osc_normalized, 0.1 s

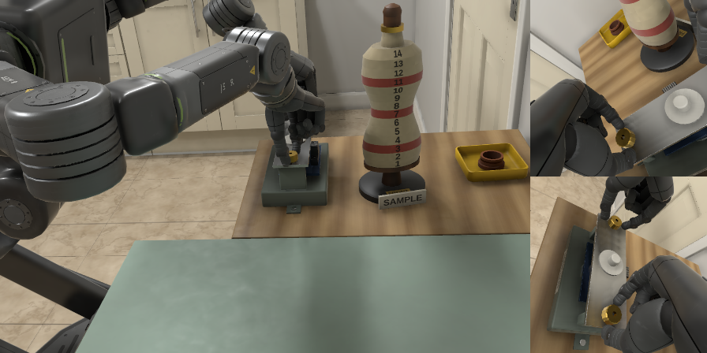R 465 -83 98, 0 -1 -100, 35 94 -1, 14, tips 15 26 125, 15 67 125, 7 44 74, -10 40 66, -22 39 59. L 464 74 98, 1 -1 -100, -100 0 -1, 14, tips 15 -27 124, 15 -68 126, 6 -44 74, -10 -40 66, -21 -39 60. Base. Camera 559 -919 518, -15 86 -48, 99 11 -10

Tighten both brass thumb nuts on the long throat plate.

[0.000, -0.004, 0.001, -0.002, 0.000, 0.266, 0.71, 0.000, 0.000, 0.000, 0.000, 0.000, 0.000, 0.000, 0.000, 0.000, 0.000, 0.000, 0.000, 0.000, 0.000, 0.000, 0.005, 0.002, 0.005, 0.008, 0.010, 0.261, 0.70, 0.000, 0.000, 0.000, 0.000, 0.000, 0.000, 0.000, 0.000, 0.000, 0.000, 0.000, 0.000, 0.000, 0.000, 0.000, 0.000, 0.000, 0.000]
